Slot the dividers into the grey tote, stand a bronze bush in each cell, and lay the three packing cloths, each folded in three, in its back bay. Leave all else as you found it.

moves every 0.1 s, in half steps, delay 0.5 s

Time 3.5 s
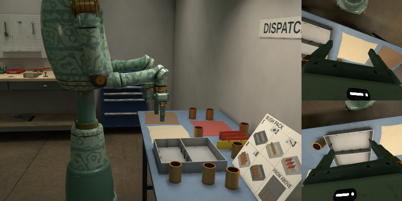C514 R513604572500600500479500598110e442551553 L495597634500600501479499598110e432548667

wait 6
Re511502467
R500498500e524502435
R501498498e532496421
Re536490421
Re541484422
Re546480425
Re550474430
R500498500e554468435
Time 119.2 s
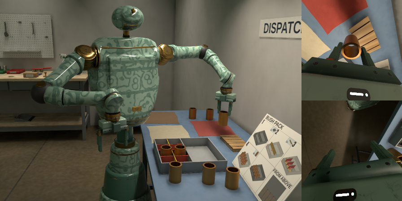C514 R461623522500600500584500554110e388562522 L611617633500600501576500436055e586529693

L432494458
L433494457e512534470
L433496457e512536461
L433496457
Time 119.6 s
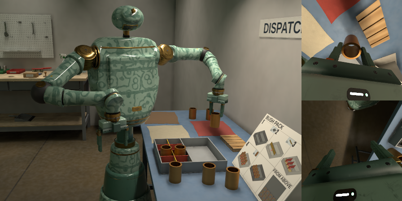C514 R461623522500600500584500554110e388562522 L597617624500600501576500436055e588533691

L432496458
L432494458
L432494458
L432494458
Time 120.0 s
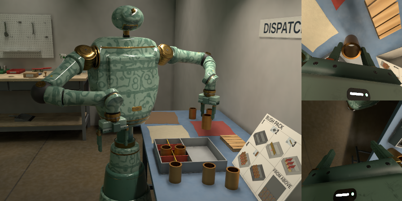C514 R461623522500600500584500554110e388562522 L581617614500600501577500436055e591543683

L432496458
L432496458497500501500
L432496458
L432494458
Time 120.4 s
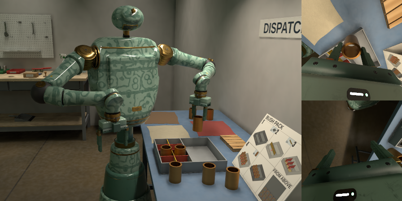C514 R461623522500600500584500554110e388562522 L569617607500600501577500436055e592550675

L432494458
L434494458
L433496459
L432496458
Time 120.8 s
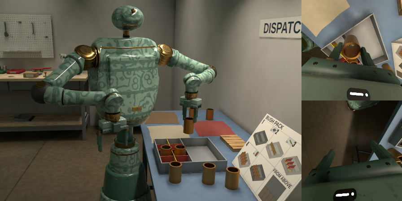C514 R461624522500600500584500554110e388562522 L555617598501600500577499436055e592559661

L433496459
L439498462
L444502468e466518441
L459510475
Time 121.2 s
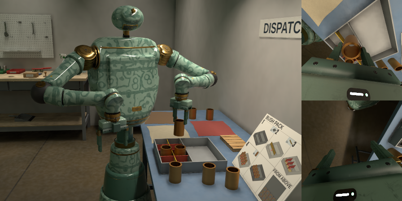C514 R461624522500600500584500554110e389562522 L539617588500600500577500436055e588567640

L472520485
L485524493
L494524499
L500518500
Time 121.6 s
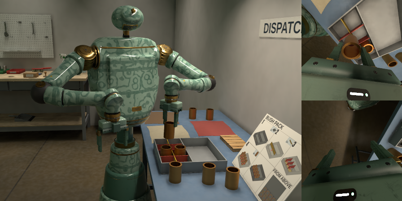C514 R461624521500600500584500554110e389562522 L526618579500600500577500436055e581570625

L499510502
L499502502
hold
hold
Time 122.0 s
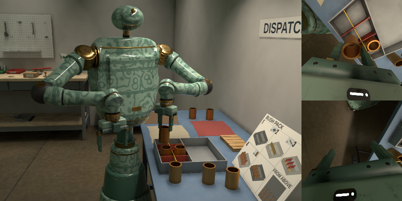C514 R461624522500600500584500554110e388562522 L522623577500600499577500436055e578574622

hold
hold
hold
L500500500
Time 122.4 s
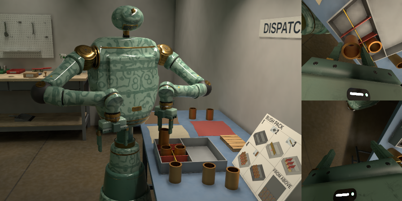C514 R461624522500600500584500554110e388562522 L522625577500600500577500436055e577576623

L500504500
L499506502
L499506502
L499506502
L500506500
L500506500
L499506502
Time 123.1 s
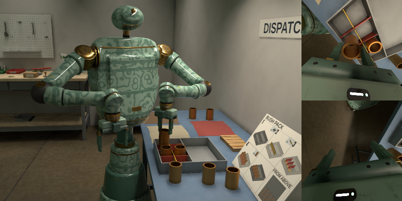C514 R461624522500600500584500554110e388562522 L522626577500600499577500436055e576577624

L499506502
L499508502
L500508500
L500506500
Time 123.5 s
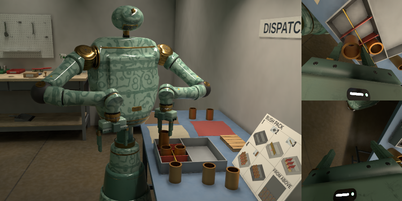C514 R461624522500600500584500554110e388562522 L522629577500600499577500436055e576578625

L500506500
L499506502
L499506502
L499506502
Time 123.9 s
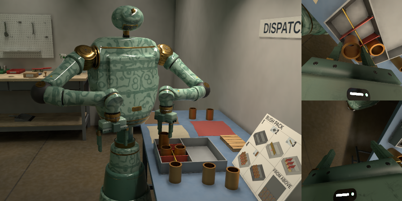C514 R461624522500600500584500554110e388562522 L522631577500600500577500436055e575579626

L499508502
L500508500
L500506500
L499506502
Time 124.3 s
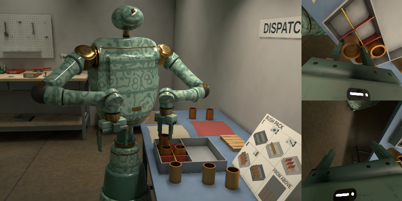C514 R461624522500600500584500554110e388562522 L522633577500600500577500436055e574580626

L497506501
L500506500
L500506500
L499506502
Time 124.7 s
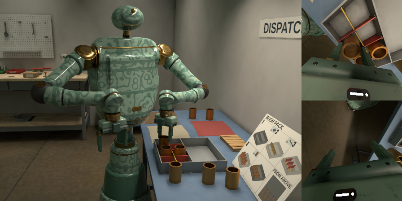C514 R461624522500600500584500554110e388562522 L522636577500600500577500436055e574582627

L499506502
L500508500
L500508500
L499506502
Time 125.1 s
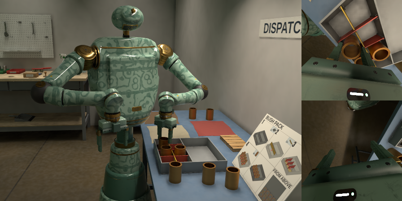C514 R461624522500600500584500554110e388562522 L522638577500600500577500436055e573583628

L499506502
L499496502
hold
hold
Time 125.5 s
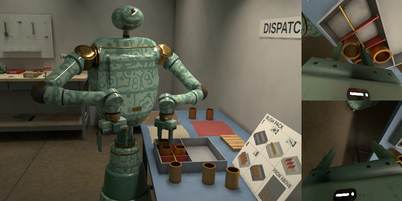C514 R461624522500600500584500554110e388562522 L522641577500600500577500436055e572584629

hold
hold
hold
L500494500500500500513
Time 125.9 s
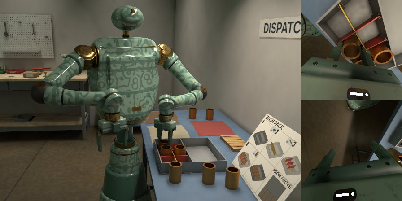C514 R461624522500600500584500554110e388562522 L521642577500600500577500436055e572584629

L500498500
hold
hold
hold
hold
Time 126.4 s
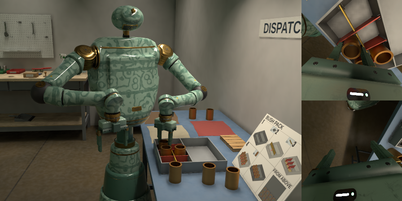C514 R461624522500600500584500554110e388562522 L522642577500600500577500436055e572584629

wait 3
L502500501
hold
L500500500
hold
hold
L499494502
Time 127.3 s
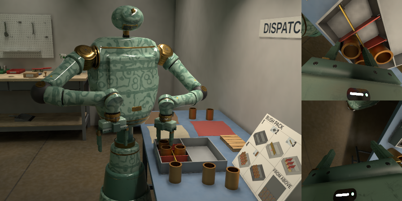C514 R461624522500600500584500554110e388562522 L522642577500600500577500436068e572584629

L501488503
L507480507
L518474513501500498503
L534472525
L548476536
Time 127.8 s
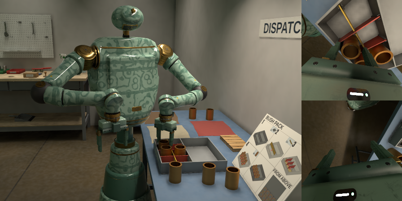C514 R461624522500600500584500554110e388562522 L522642577500600500577500436068e572584629

L563480546
L571486553500498500504
L574490555
L574490555502500501500
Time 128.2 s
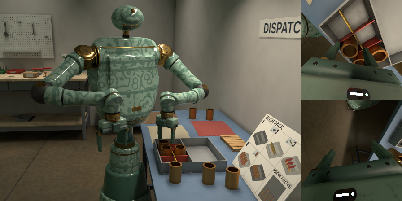C514 R461624522500600500584500554110e388562522 L524637579501600500577499436071e574582629

L574490555
L577490554500500500504
L577490554
L576490556
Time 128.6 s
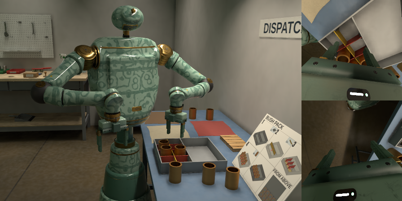C514 R461624522500600500584500554110e388562522 L538633589501600499577499436075e583575642

L574488555
L575488553500500500504
L574490555
L573490557
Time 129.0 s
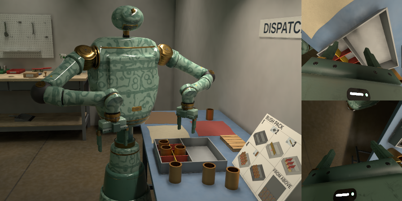C514 R461624522500600500584500554110e388562522 L554631600500600500577499436079e589566660

L566492561
L557492568
L546494575
L533496584
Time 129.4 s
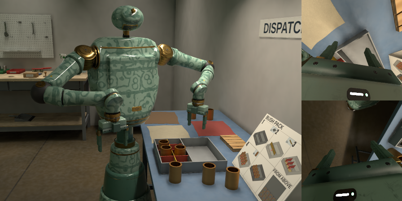C514 R461624522500600500584500554110e388562522 L570629612500600499577499436083e591553676

L526498588
L522500591
L521500592
L521500592
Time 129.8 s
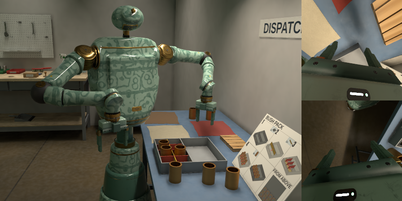C514 R461624522500600500584500554110e388562522 L584627625500600499577499436083e589540687

L521498592
L519498591
L519498591
L521500592e476470516
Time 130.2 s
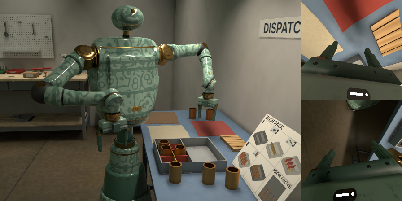C514 R461623522500600500584500554110e388562522 L589627644500600499577499436083e584526696

L518500593e476478516
L512500592e480482514
L502500593e480484514
L495500593e478490517
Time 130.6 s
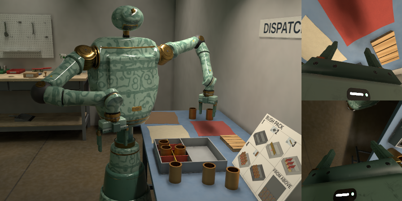C514 R461623522500600500584500554110e388562522 L594627663500600499577499436083e578514701

L489502591e472494523
L482502590e466498529
L479502592e459504536
L479502592e451510542
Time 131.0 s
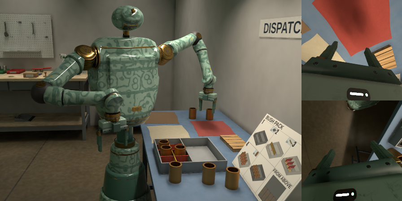C514 R461623522500600500584500554110e388562522 L597627682500600499577499436083e574508704

L480502593503500499500
L481502592
L480502591
L480502591
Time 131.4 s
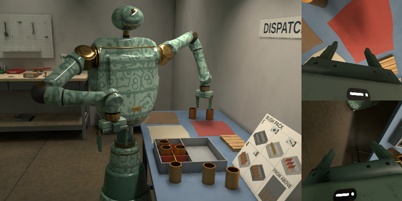C514 R461624522500600500584500554110e388562522 L595628702500600499577499436083e568507709

L480502586500500500500
L482502576
L486502557
L492500540
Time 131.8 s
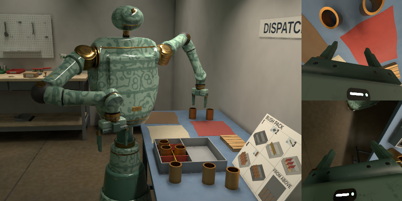C514 R461623522500600500584500554110e388562522 L590629722501600500577500436083e557510718

L496498521
L499498509
hold
hold
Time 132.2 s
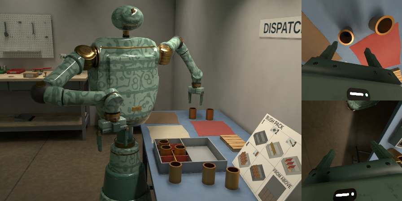C514 R461623522500600500584500554110e388562522 L586630739500600500577499436083e546516725

L500502500500500500497
L497510501
L495518501500500500494
L492532502
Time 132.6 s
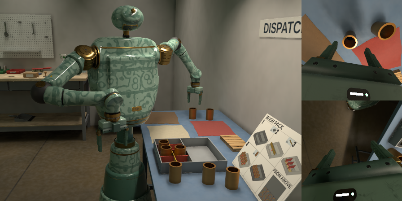C514 R461623522500600500584500554110e388562522 L586629743500600500577500436083e543518726

L492542502
L496546500
L497540501500500500497e515530498
L497530501e514520497
L500518500e505514499
